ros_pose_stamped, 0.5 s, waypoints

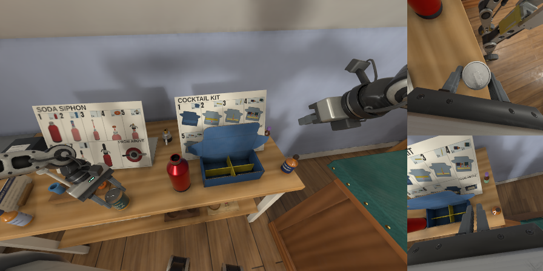R 463 -256 309, 55 16 -82, 27 -96 0, 8. L 262 342 70, -15 -47 -87, -95 30 0, 52. Base. Camera 120 9 567, 69 8 -72, 11 -99 0
right_pose: {position: {x: 0.4630, y: -0.2558, z: 0.3091}, orientation: {x: -0.945, y: -0.128, z: -0.299, w: 0.043}}
right_gripper: {position: 0.0078}
left_pose: {position: {x: 0.2625, y: 0.3418, z: 0.0704}, orientation: {x: 0.572, y: -0.779, z: 0.150, w: 0.208}}
left_gripper: {position: 0.0521}
base: {forward: 0.0000, left: 0.0000, turn_left: 0.000}

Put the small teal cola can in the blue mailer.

right_gripper: {position: 0.0089}
left_pose: {position: {x: 0.2924, y: 0.3430, z: 0.0828}, orientation: {x: 0.603, y: -0.767, z: 0.134, w: 0.174}}
left_gripper: {position: 0.0421}
